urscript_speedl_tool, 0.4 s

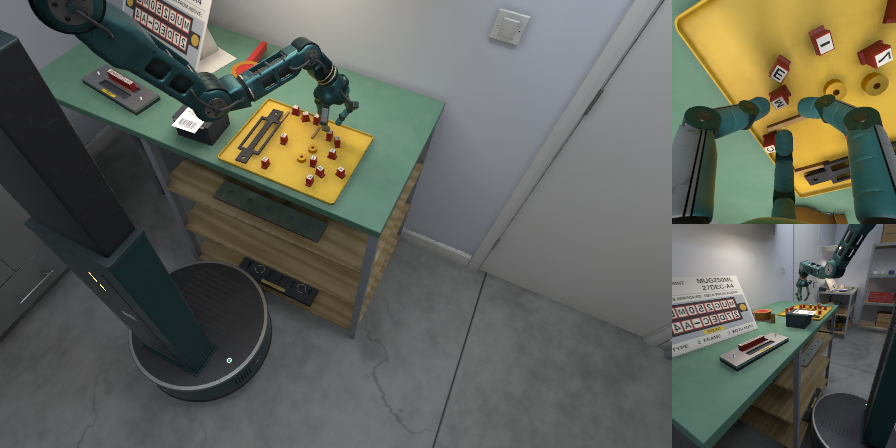R 24 857 950, 0 100 0, -98 0 -19, 31, tips 0 -24 153, 20 12 152, -21 12 153. Base. Camera 1836, 4 82 56, 100 -5 0

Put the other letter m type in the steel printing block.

speedl(in_tool([-0.003, 0.001, 0.085, -0.01, -0.01, -0.04]), a=5)
rq_move(202)
set_thumb([0.000, 0.000, 0.000])
set_index([0.000, 0.000, 0.000])
set_middle([0.000, 0.000, 0.000])
set_base([0.000, 0.000, 0.000])
